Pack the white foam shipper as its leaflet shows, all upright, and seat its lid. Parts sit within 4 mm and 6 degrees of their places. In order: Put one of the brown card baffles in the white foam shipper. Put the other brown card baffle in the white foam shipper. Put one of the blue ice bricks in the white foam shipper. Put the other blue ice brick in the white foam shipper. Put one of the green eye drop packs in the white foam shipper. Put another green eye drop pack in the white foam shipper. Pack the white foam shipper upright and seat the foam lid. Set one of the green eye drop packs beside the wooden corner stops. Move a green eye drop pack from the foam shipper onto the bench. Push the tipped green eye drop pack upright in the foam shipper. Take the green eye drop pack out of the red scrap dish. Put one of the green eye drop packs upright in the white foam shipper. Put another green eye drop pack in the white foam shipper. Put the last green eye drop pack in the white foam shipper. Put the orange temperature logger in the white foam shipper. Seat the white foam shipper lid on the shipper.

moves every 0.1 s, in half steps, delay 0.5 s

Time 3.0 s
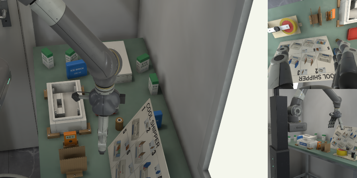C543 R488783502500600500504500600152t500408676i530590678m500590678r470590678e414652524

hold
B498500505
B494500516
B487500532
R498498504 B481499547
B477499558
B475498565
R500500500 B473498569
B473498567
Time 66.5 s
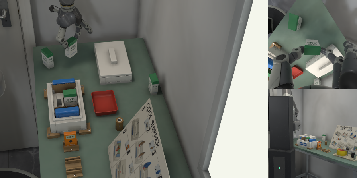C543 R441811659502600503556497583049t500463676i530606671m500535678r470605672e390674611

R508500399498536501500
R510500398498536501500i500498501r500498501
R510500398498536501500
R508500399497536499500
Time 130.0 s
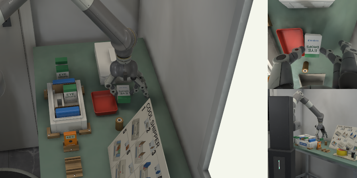C543 R505830595502600500599498511049t500463676i530594677m500535678r470595676e427698606

R500522500
R499516498
R500508500
hold
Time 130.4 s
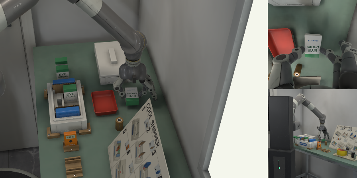C543 R513836596502600500599498511049t500463676i530594677m500535678r470595676e433706605

hold
Rt500504499m500494499
Rt500499500m500499500
Rt500498500m500501500
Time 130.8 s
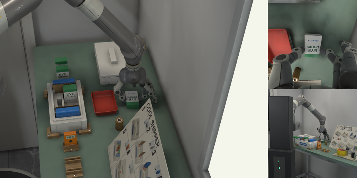C543 R513840596503600500599497511049t500463676i530594677m500535678r470595676e434709605

Rt500497500m500503500
Rt500497500m500504500
Rt500494500i500509496m500506500r500508496
Rt500495500i500517491m500504500r500517491
Ri500521487r500517490
Ri500519487m500501500r500516489
Ri500514489r500514490
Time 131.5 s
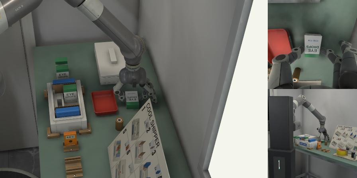C543 R513840596503600500599497511053t500461676i530594677m500537678r470595676e434709605

R499502496i500508493
R501506490i500504496r500506495
R503510483500502500500i500503498r500502498
R503512479r500502498
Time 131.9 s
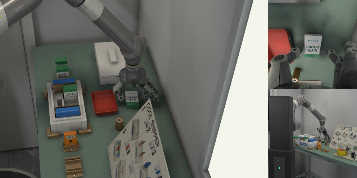C543 R513840596503600500599497511063t500456676i530609669m500542678r470609669e434709605

R503512479r500504496
R504510481500502500500
R503506486
Rr500504496
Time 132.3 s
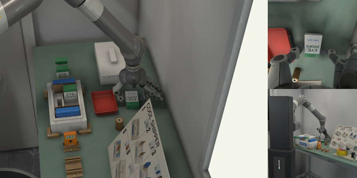C543 R513841595503600500599497511063t500455676i530623658m500542678r470623658e435709605

hold
hold
Rt500505500m500495500r500503497
hold
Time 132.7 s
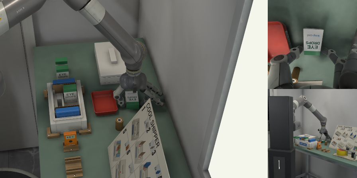C543 R514843591503600500599497510063t500455676i530625657m500542678r470622660e437710602

Rt500505500
Rt500505500m500495500
Rt500505500m500495500
Rt500505500m500495500
Rt500501500m500499500r500503497
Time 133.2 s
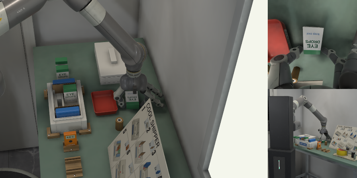C543 R514843590503600500599497510062t500456676i530625657m500541678r470621660e437711602

Ri500499501r500502498
R500496500i500498502
R499486503
R499474510
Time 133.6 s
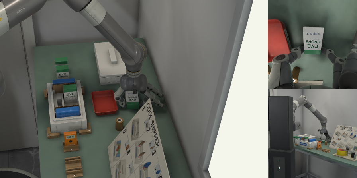C543 R514843590503600500599497510051t500462676i530625657m500536678r470621661e437711602

R498466516
R499464520r500503497e483486514
R498466523
R497470528
R496472531
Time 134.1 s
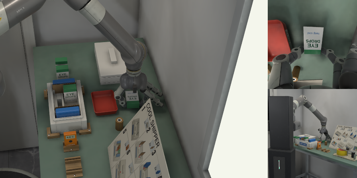C543 R514841590503600500599497510052t500461676i530623659m500536678r470619662e437710602

R496476534498500501500
R496478534
R497480535493500500500
R497478535487500499500
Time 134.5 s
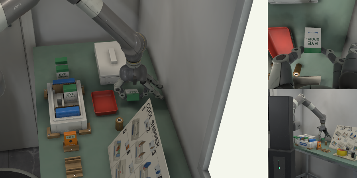C543 R513834595503600500599497510052t500461676i530623659m500536678r470617663e433706605

R494474535483498499500
R497470528480498499500
R499470524483500499500
R498476518487500499500
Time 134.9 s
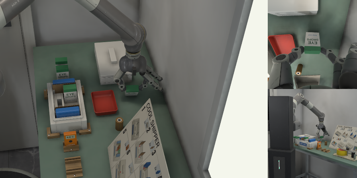C543 R513829602503600499600497509052t500461676i530623659m500536678r470617664e430704608

R499482510492500498500
R501492504
hold
hold
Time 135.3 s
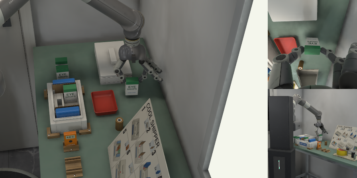C543 R512823609504599486599498510052t500461676i530623659m500536678r470617664e423706615

hold
hold
R498500501
hold
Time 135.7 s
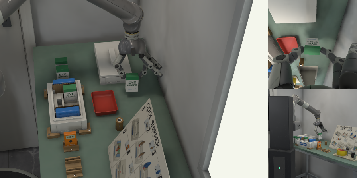C543 R512820611505598481599497510052t500461676i530623659m500536678r470617664e420708618

R499500498
hold
hold
Rm500496499
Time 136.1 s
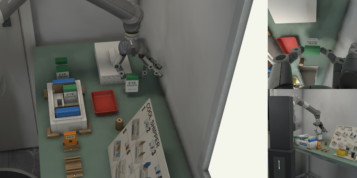C543 R512820611504598481599497510052t500461676i530623659m500536678r470617664e420708617

R500498500t500504499i500498502m500492498r500503497
R500486500t500507498i500494505m500488497r500499501
R500470500t500508498i500491507r500496503
R492444496t500509498i500492506m500488497r500496503
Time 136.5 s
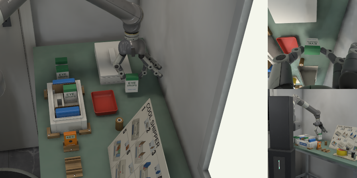C543 R512820611504598481599497510052t500461676i530623659m500536678r470617664e420708618

R482424490i500492506r500495503e472452497
R460420476i500492505r500495503
R439434461501498502500i500492505r500495503
R424458450501496502500r500493504
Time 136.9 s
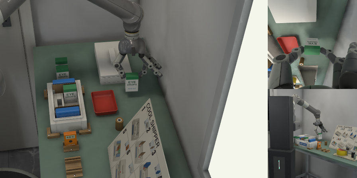C543 R512818611505598481599497510049t500462676i530619662m500535678r470615665e420707617

R412482443501496502500i500494504r500493504
R407496442502496503500e443440482
R408498441502496503500i500496502m500488498r500495502
R408500441501496502500i500499500r500496502
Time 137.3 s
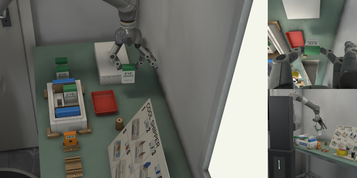C543 R505803607505598482599497511049t500463676i530608670m500535678r470609669e414696616

R407500439501496502500r500496502
R406500440501496502500i500498501r500496502
R409500442501496502500
R416500445502496503500e461460459
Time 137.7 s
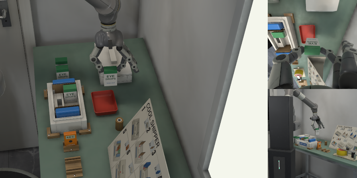C543 R486799595505599485599497514049t500463676i530602674m500535678r470602673e401680612

R425500451e466468463
R446506466
R471510481
R490508492
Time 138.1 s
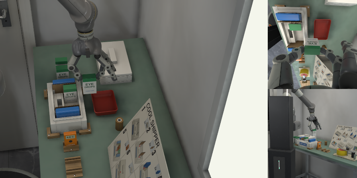C543 R466799582506599487598497517049t500463676i530600674m500535678r470597676e390666603

R499502498
hold
hold
R500512500500498500500
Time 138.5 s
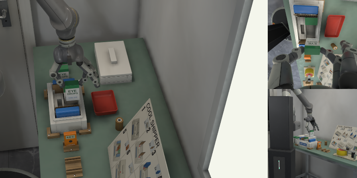C543 R451799573505599489598497519049t500463676i530599675m500535678r470596676e382658594

R500526500
R500542500500498500500
R500552500
R501556497
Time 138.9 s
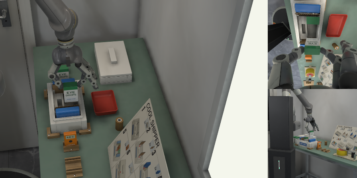C543 R451800572504599488598498519049t500463676i530599675m500535678r470596676e382658594

R501556497
R501554497
R499548496
R501536497
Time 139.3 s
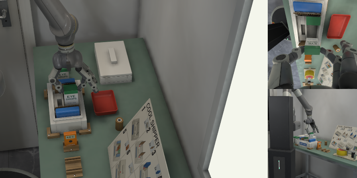C543 R451807572504599488598498520049t500463676i530599675m500535678r470596676e387661596

R500524500
R500512500
hold
hold
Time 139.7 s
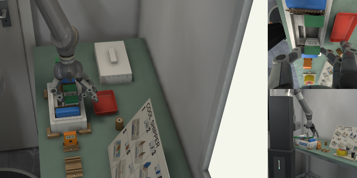C543 R451820572504599488598498520049t500463676i530599675m500535678r470596676e398667599

Rt500504500m500494499
R500500500t500499500m500500501
R500498500t500498500m500502500
R500496500t500497500m500503500
